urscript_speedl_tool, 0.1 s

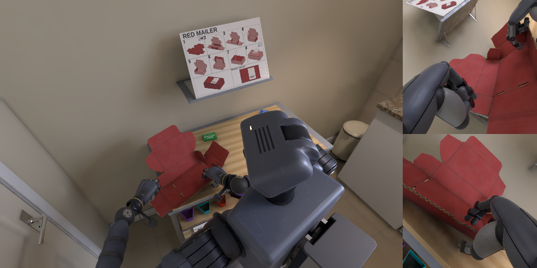R -24 898 606, -26 92 29, -61 -39 69, 38, tips 15 21 124, 24 73 126, 6 73 125, -10 40 66, -22 39 60. L -255 830 530, 10 81 57, -42 56 -72, 0, tips 21 -44 80, 18 -47 124, 6 -44 74, -10 -40 66, -22 -39 59. Base. Camera 940, -5 69 73, 100 7 0

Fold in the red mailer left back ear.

speedl(in_tool([0.000, 0.000, 0.000, 0.00, 0.00, 0.00]), a=5) # right
rq_move(180) # right
set_thumb([0.000, 0.020, 0.000]) # right
set_index([0.000, -0.020, 0.000]) # right
set_middle([0.000, -0.020, 0.000]) # right
set_ring([0.000, 0.000, 0.000]) # right
set_little([0.000, 0.000, 0.000]) # right
speedl(in_tool([0.000, 0.000, 0.000, 0.00, 0.00, 0.00]), a=5) # left
rq_move(255) # left
set_thumb([0.000, 0.000, 0.000]) # left
set_index([0.000, 0.000, 0.000]) # left
set_middle([0.000, 0.000, 0.000]) # left
set_ring([0.000, 0.000, 0.000]) # left
set_little([0.000, 0.000, 0.000]) # left
set_base([0.000, 0.000, 0.00])
